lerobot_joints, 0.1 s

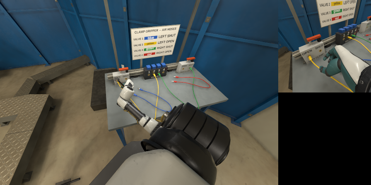R joints 5 14 95 -31 -56 109, 527 -406 111, 72 2 -69, 12 -99 10, 13, tips 15 27 124, 15 67 125, 7 43 74, -10 41 66, -21 40 59. Torso joints 438. Base. Head -48 49. Camera 44 -62 688, 44 -49 -76, -74 -67 0
{"j1.pos": 4.6, "j2.pos": 14.0, "j3.pos": 94.8, "j4.pos": -31.4, "j5.pos": -56.4, "j6.pos": 108.9, "grip.pos": 13, "thumb_x.pos": 15.0, "thumb_y.pos": 27.2, "thumb_z.pos": 124.1, "index_x.pos": 14.8, "index_y.pos": 66.8, "index_z.pos": 125.1, "middle_x.pos": 6.6, "middle_y.pos": 43.0, "middle_z.pos": 73.8, "ring_x.pos": -9.7, "ring_y.pos": 40.7, "ring_z.pos": 65.8, "little_x.pos": -20.9, "little_y.pos": 39.5, "little_z.pos": 59.4, "t1.pos": 437.9, "forward.pos": 0.0, "left.pos": 0.0, "turn_left.pos": 0.0, "pan.pos": -48.1, "tilt.pos": 49.0}

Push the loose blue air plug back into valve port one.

{"j1.pos": -0.5, "j2.pos": 18.4, "j3.pos": 95.9, "j4.pos": -32.5, "j5.pos": -54.1, "j6.pos": 115.9, "grip.pos": 13, "thumb_x.pos": 15.1, "thumb_y.pos": 26.9, "thumb_z.pos": 124.2, "index_x.pos": 14.4, "index_y.pos": 66.7, "index_z.pos": 125.0, "middle_x.pos": 6.5, "middle_y.pos": 43.3, "middle_z.pos": 74.2, "ring_x.pos": -9.7, "ring_y.pos": 40.7, "ring_z.pos": 65.5, "little_x.pos": -20.7, "little_y.pos": 39.6, "little_z.pos": 59.5, "t1.pos": 437.9, "forward.pos": 0.0, "left.pos": 0.0, "turn_left.pos": 0.0, "pan.pos": -48.1, "tilt.pos": 49.0}
